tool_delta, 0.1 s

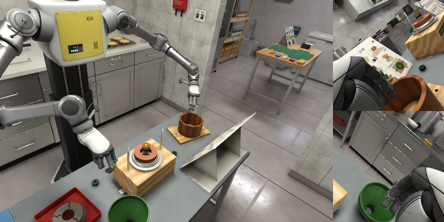R -166 601 522, 0 100 0, 83 0 -56, 37, tips 14 24 134, 26 77 135, 7 78 135, -11 44 71. L 230 724 1137, 1 92 -38, -3 38 92, 24, tips 15 -30 134, 26 -71 135, 7 -71 135, -10 -43 71. Base. Camera 865, 6 56 83, 100 -10 0

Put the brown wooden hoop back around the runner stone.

R483499500500500498501t500500500i500500500m500500500r500500500 L500505509500500500501t500500500i500500500m500500500r500500500 B500500500
